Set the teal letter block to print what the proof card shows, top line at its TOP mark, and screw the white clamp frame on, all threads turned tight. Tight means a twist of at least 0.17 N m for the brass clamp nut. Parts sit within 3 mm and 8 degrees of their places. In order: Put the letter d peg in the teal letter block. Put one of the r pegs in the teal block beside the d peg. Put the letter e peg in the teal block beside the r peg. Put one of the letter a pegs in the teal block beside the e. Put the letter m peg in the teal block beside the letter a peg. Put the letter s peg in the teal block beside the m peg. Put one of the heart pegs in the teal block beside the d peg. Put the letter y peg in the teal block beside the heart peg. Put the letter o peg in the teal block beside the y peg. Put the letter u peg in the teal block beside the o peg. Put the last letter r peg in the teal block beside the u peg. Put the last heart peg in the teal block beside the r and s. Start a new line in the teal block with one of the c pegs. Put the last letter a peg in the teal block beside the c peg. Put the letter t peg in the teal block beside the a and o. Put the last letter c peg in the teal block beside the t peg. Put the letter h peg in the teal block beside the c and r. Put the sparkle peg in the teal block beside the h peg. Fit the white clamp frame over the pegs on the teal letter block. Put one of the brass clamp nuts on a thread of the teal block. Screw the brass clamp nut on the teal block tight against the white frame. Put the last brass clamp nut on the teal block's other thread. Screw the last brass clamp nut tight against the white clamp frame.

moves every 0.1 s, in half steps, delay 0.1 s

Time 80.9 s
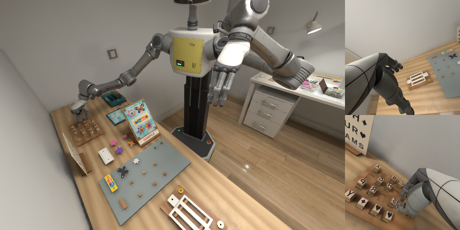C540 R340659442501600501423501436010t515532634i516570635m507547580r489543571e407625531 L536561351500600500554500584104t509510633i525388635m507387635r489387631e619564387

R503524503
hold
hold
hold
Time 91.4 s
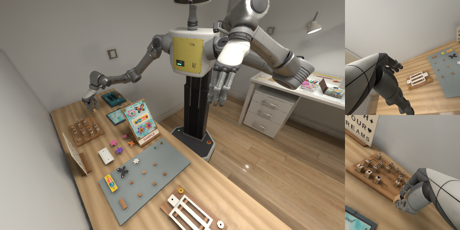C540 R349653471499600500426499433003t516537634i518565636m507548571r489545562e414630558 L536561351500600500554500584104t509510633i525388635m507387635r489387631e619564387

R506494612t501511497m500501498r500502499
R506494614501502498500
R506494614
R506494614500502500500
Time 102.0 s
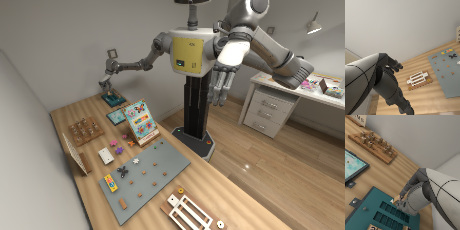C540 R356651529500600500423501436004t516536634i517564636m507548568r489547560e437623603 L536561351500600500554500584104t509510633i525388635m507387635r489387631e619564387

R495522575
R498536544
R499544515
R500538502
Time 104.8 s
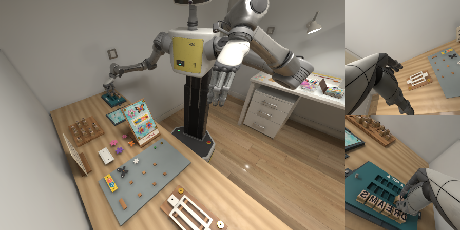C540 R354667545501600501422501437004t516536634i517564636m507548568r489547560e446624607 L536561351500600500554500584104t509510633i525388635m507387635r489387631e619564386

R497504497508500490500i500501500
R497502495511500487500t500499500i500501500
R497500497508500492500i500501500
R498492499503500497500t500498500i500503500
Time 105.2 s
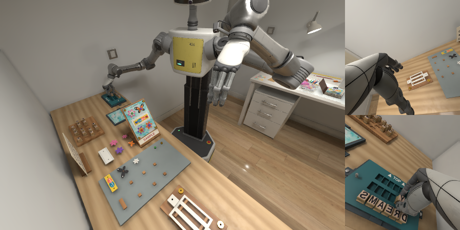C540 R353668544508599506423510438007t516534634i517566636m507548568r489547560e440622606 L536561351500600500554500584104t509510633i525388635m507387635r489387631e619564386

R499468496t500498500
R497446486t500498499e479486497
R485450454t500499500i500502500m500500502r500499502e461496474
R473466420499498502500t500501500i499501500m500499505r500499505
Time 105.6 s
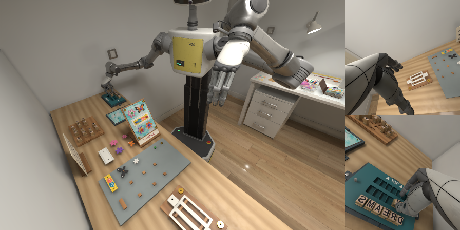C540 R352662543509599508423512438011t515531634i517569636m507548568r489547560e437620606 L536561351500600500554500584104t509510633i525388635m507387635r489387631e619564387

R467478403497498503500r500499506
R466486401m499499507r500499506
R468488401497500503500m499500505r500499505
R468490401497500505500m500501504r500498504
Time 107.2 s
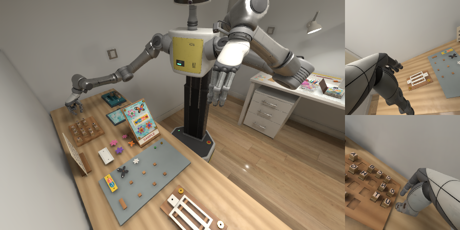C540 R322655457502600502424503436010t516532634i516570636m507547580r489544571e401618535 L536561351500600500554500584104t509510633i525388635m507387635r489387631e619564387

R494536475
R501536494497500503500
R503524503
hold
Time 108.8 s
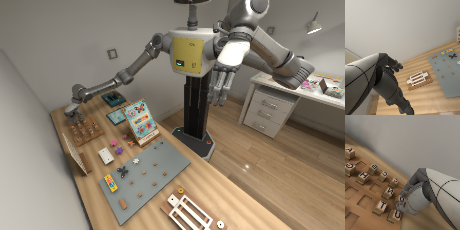C540 R320668450500600501423501436004t516535634i517563635m507547579r489544570e404620526 L536561351500600500554500584104t509510633i525388635m507387635r489387631e619564387

R502476501t501511497m500500497r500500497
R503454505t501510497m500500497r500500497
R509440522t501511497m500500497r500501497
R519440545
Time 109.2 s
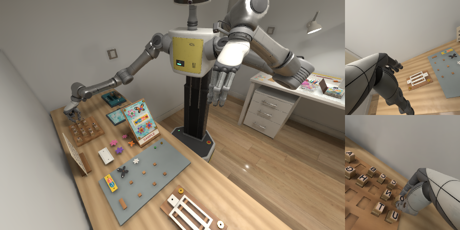C540 R320664450500600501423500436004t516535634i517564635m507547574r489544566e403619527 L536561351500600500554499584104t509510633i525388635m507387635r489387631e619564387

R530456573t501511497m500500497r500501497
R541474593
R543486603t501510497m500500497r500501497
R543490605
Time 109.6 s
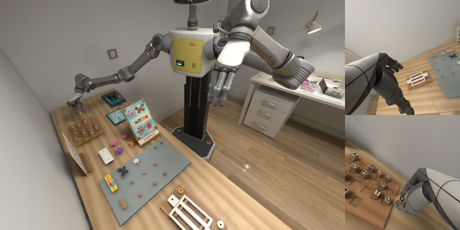C540 R326654464499600500423500436004t516535634i517564635m507547571r489545563e404622544 L536561351500600501554499584104t509510633i525388635m507387635r489387631e619564387

R543492603t501510497m500501498r500501498
R543494603
R543494603
R545494602
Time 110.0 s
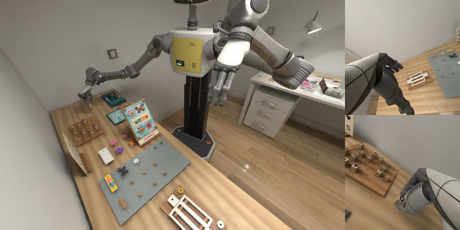C540 R335652486499600500423500436004t516535634i517564635m507548568r489546560e411624567 L536561351500600501554499584104t509510633i525388635m507387635r489387631e619564387

R545494604
R543496605
R543496605
R543498603t501511497r500501500
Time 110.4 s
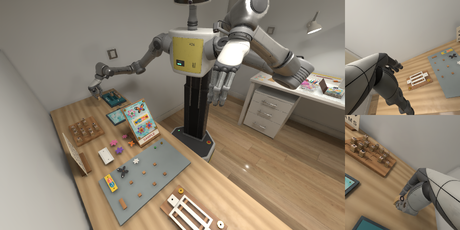C540 R345651508499600500423500436004t516535634i517564635m507548568r489546560e422624587 L536561351500600500554500584104t509510633i525388635m507387635r489387631e619564387

R545500602t501511497
R545504602t501510497e567490566
R541510593t501510497
R533522577t501510497
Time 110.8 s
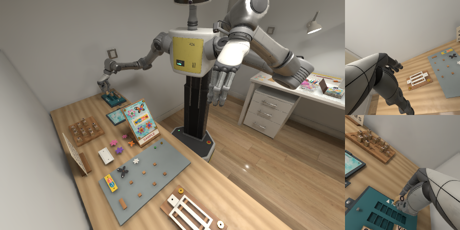C540 R354651530500600500423500436004t516535634i517564635m507548568r489547560e436621604 L536561351500600500554500584104t509510633i525388635m507387635r489387631e619564387

R519536547t501511497
R509546519t501511497
R501542504t501510497
R500532500t501510497
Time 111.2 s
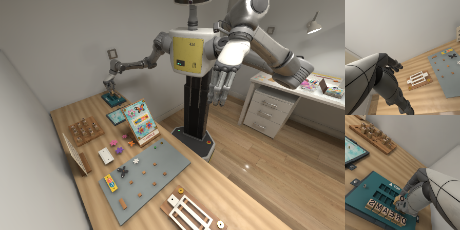C540 R359659541500600500423500436004t516535634i517564635m507548568r489547560e446622609 L536561351500600500554500584104t509510633i525388635m507387635r489387631e619564386

R500516502t501510497
Rt501511497
Rt501511497
Rt501510497
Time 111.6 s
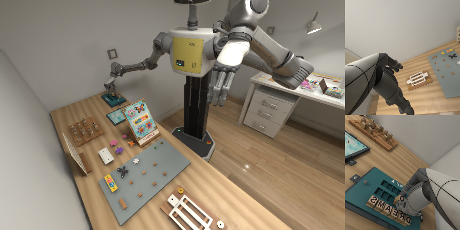C540 R358663541500600501423501436004t516535634i517564635m507548568r489547560e447624608 L536561351500600500554500584104t509510633i525388635m507387635r489387631e619564386

Rt501510497
R502504500499500502500t501510497
R500508498497500503500t501511497
R498508500t501511497
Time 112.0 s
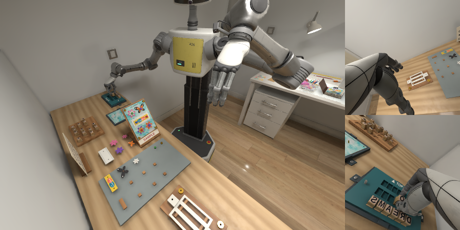C540 R358664541500600500423500436004t516535634i517564635m507548568r489547560e448624608 L536561351500600500554500584104t509510633i525388635m507387635r489387631e619564386

R496506501t501511497
R498506500t501510497
R500506502t501510497
Rt501511497
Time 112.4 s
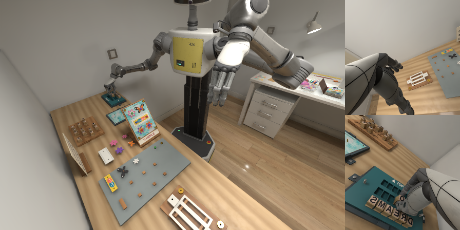C540 R357666540499600499423499436004t516535634i517564635m507548568r489547560e448625607 L536561351500600500554500584104t509510633i525388635m507387635r489387631e619564386

Rt501511497
Rt501510497
Rt501510497
Rt501510497
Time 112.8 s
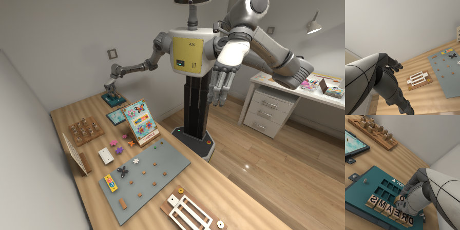C540 R357666541499600499423499436004t516536634i517564635m507548568r489547560e448625607 L536561351500600500554500584104t509510633i525388635m507387635r489387631e619564386

R502502501t501510497
R502506500t500508498i501492498
R500506500503500497500t500503499i500497499
R498504499507500494500t500499500i500500499
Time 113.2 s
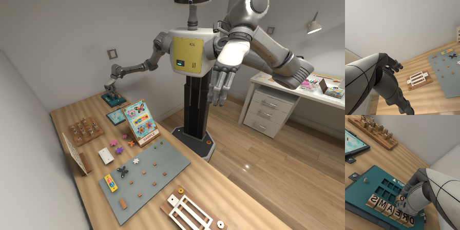C540 R358667540500600499423499436004t516536634i517564636m507548568r489547560e448626607 L536561351500600500554500584104t509510633i525388635m507387635r489387631e619564386

R497502497510500489500i500501500
R495502497511500485500t500499500
R495500497510500489500i500501500
R500494498505500495500t500497500i500502500
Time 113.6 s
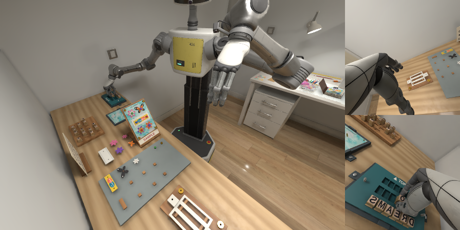C540 R357668540508599507423510437007t516533634i517566636m507548568r489547560e442623606 L536561351500600500554500584104t509510633i525388635m507387635r489387631e619564386

R501468496
R497446486
R485448456499500502500i499502500m500499505r500498504
R473464422t500501500r500499505
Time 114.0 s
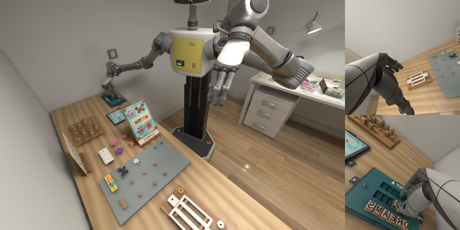C540 R356661537509599508423512437011t515531634i517568636m507548568r489547560e438621606 L536561351500600500554500584104t509510633i525388635m507387635r489387631e619564387

R467478403499500502500m500498505r500499506
R464486400497500503500m499500506r500499506
R466488399495500505500r500499505e446518420
R468488401m500501505r500498504e451516415
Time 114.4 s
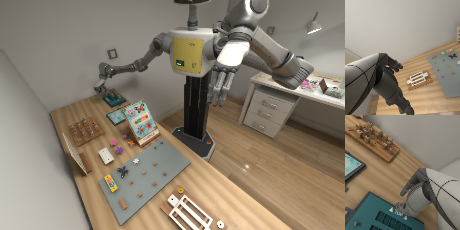C540 R348657516507600506423510437010t515532634i516570636m507546576r489545568e425622593 L535561351500600500554499584104t509510633i525388635m507387635r489387631e619564386

R468490401497500505500
R466492399m500500502
R466494399497498505500r500500501
R468494399495498505500
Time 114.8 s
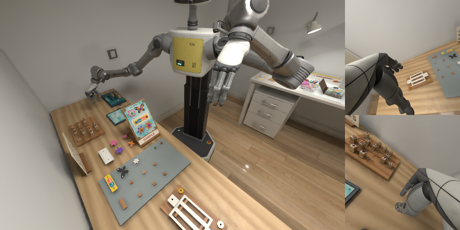C540 R340655494505600505423507436010t516532634i516570636m507547580r489543571e414624575 L536561351500600500554500584104t509510633i525388635m507387635r489387631e619564387

R468496399
R468496401497500505500
R469498403495500505500
R470504408495500505500
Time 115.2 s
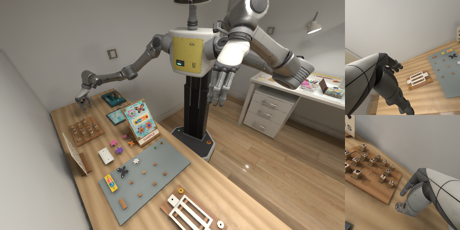C540 R333655471503600503423504436010t516532634i516569636m507547580r489543572e407623554 L536561351500600500554500584104t509510633i525388635m507387635r489387631e619564387

R476516425
R484528448497500505500
R494536475
R501536496
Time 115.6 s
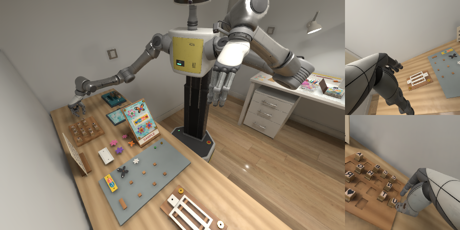C540 R327659457501600501423502436010t516532634i516569636m507547580r489543572e404622538 L536561351500600500554500584104t509510633i525388635m507387635r489387631e619564387

R503524503
hold
hold
hold
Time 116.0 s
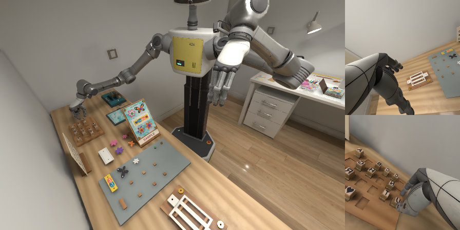C540 R327663457501600501423501436010t516532634i516569636m507547580r489543572e405624537 L536561351500600500554500584104t509510633i525388635m507387635r489387631e619564387

R502508501
R502516501500502500500i500497500
R500518502t501504500i501494500
R500516502i501494500
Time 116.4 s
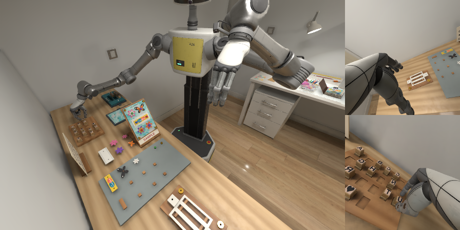C540 R328666456501600501423501436009t516532634i516568636m507547580r489543572e406624537 L536561351500600500554500584104t509510633i525388635m507387635r489387631e619564387

R502510501i501495500
Rt499500500i500497499
Rt500505499i501493498m500500499r500500499
Rt501510497i502490496m500500496r500500497
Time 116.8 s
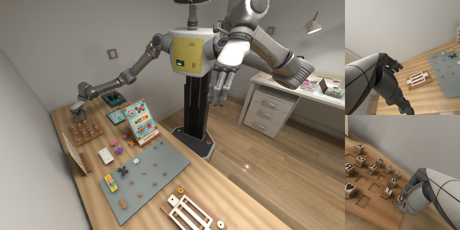C540 R327668457501600501423501436006t516533634i517564636m507547580r489543571e407625536 L536561351500600500554500584104t509510633i525388635m507387635r489387631e619564387

Rt501512496i502490496
R502496501t501512496i501489496m500500497r500500497
R502476501t501512497m500500497r500500497
R503454505t501511497m500500497r500500497
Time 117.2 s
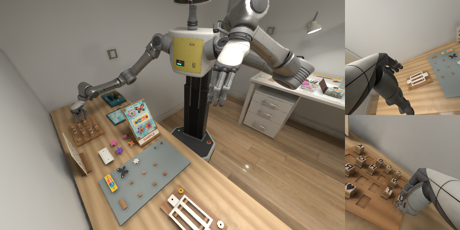C540 R328668457501600501423501436004t516535634i517563635m507547576r489543568e407625537 L536561351500600500554500584104t509510633i525388635m507387635r489387631e619564387

R509440522t501511497m500500497r500500497
R519438545t501511497m500500497r500501497
R532456573
R539474596t501511497m500500497r500501497
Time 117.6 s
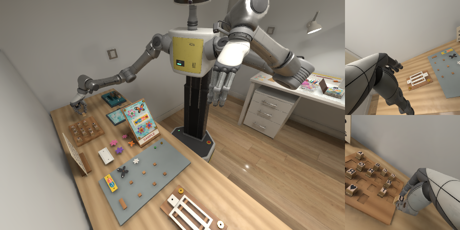C540 R330655463500600501423500437004t516535634i517563635m507547572r489544564e405623543 L536561351500600501554499584104t509510633i525388635m507387635r489387631e619564387

R543486603
R543490605t501511497i502489497m500501497r500501498
R545492604
R545492602
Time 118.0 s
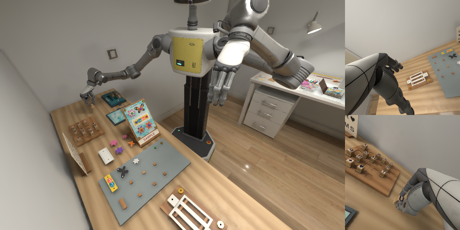C540 R339653485500600500423500436004t516535634i517563635m507548569r489545561e411626564 L536561351500600500554500584104t509510633i525388635m507387635r489387631e619564387

R545494602t501511497r500501499
R545496604
R545496604
R545496604
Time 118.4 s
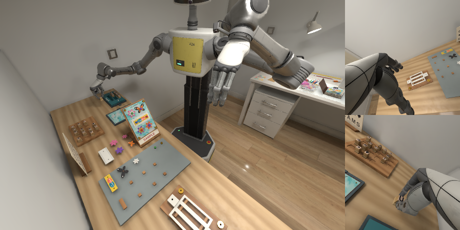C540 R349651507500600500423500436004t516535634i517563636m507548568r489546560e422625585 L536561351500600501554499584104t509510633i525388635m507387635r489387631e619564387

R545498604
R545502602
R541512593
R535524578
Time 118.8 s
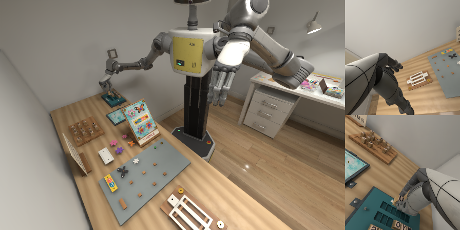C540 R358651529500600500423500436004t516535634i518563636m507548568r489546560e436622603 L536561351500600500554500584104t509510633i525388635m507387635r489387631e619564387

R522536548
R509546519
R501542504
R500532500
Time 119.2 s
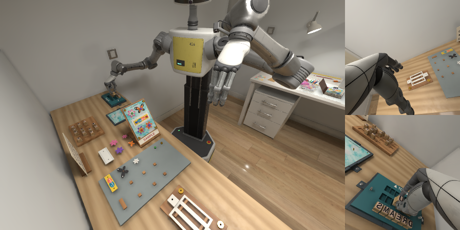C540 R362660537501600501423501436003t516536634i518562635m507548568r489546560e447622609 L536561351500600500554500584104t509510633i525388635m507387635r489387631e619564387

R502516501
R502504501
hold
hold
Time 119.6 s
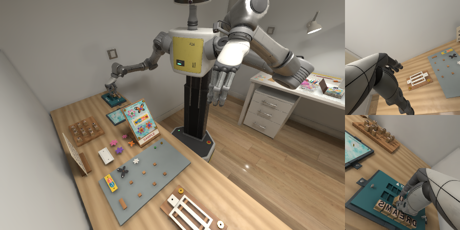C540 R362663537501600501423501436003t516536634i518562635m507548568r489546560e448624608 L536561351500600500554500584104t509510633i525388635m507387635r489387631e619564387

R498504500497502503500
R494508501493502506500
R494508501495502505500
R496506501
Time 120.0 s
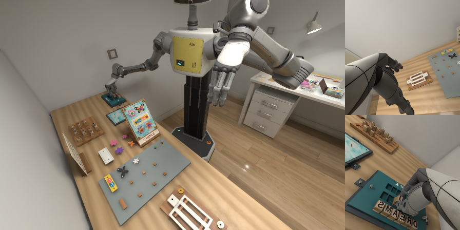C540 R361665537498600498422497437003t516536634i518562635m507548568r489546560e449626608 L536561351500600500554499584104t509510633i525388635m507387635r489387631e619564387

R498508500e502512491
R500506502
R502502501
hold
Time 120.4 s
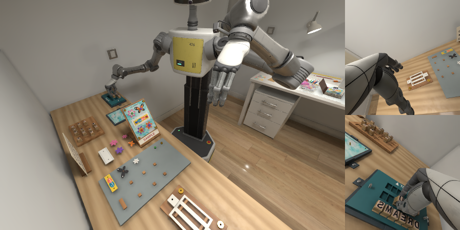C540 R360666537498600498422497438002t516536634i518562635m507548568r489546560e450628606 L536561351500600500554499584104t509510633i525388635m507387635r489387631e619564386

hold
hold
R500502502
R500506502t501508498i501493498
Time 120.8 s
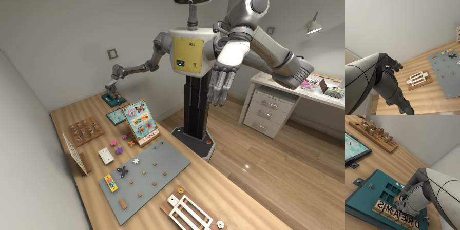C540 R360666537497600498422497438003t516536634i518562635m507548568r489546560e450628606 L536561351500600500554500584104t509510633i525388635m507387635r489387631e619564386

R500506500503500497500t500503499i500497499
R498504499506500492500t500499500i500500499
R495502497509500487500i500500499
R495502495511500487500i500501500
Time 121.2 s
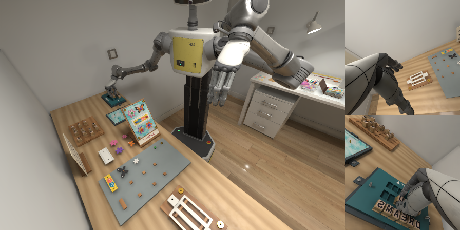C540 R360668537502600501422502438005t516534634i517563635m507548568r489546560e448627606 L536561351500600500554500584104t509510633i525388635m507387635r489387631e619564387

R497500497510500489500t500500499
R500494498t500499499i500503500
R499470496t500498499i500503500
R499448486
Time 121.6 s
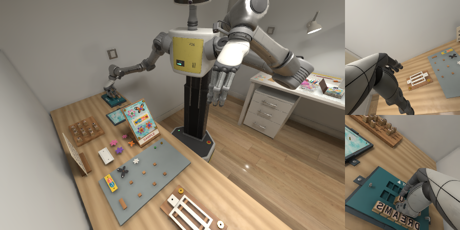C540 R359667536508599507422510438009t515531634i517565635m507548568r489546560e442625604 L536561351500600500554500584104t509510633i525388635m507387635r489387631e619564386

R499450453t500499500m500500501r500500501
R497466418498498500500t500500501i499503500m500499505r500498505
R495478402t500501501r500499506
R494486399499500502500t500502501m500499508r500499506
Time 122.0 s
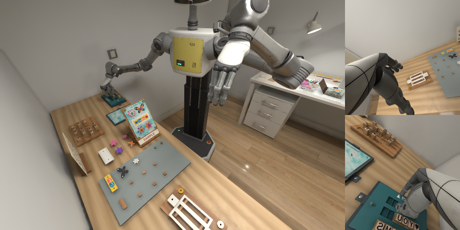C540 R358658523507600506423509437011t515530634i517568635m507547571r489545563e435624600 L536561351500600500554500584104t509510633i525388635m507387635r489387631e619564387

R496490398r500499506
R496490398497500503500m500500505
R496490396497498503500r500499503
R496492396497498503500m500500502
